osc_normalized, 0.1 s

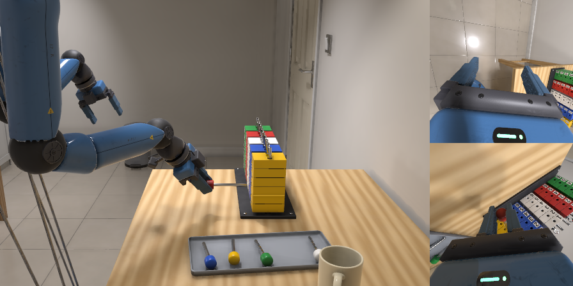R 489 -100 81, 65 7 -76, 48 74 47, 23. L 404 432 184, 47 6 -88, 71 -63 33, 94. Base. Camera -95 -1046 529, 52 80 -28, 84 -54 0

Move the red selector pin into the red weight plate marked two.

[0.065, 0.111, 0.024, 0.000, 0.000, 0.000, 0.70, 0.000, 0.000, 0.000, 0.000, 0.000, 0.000, -1.00, 0.000, 0.000, 0.000]
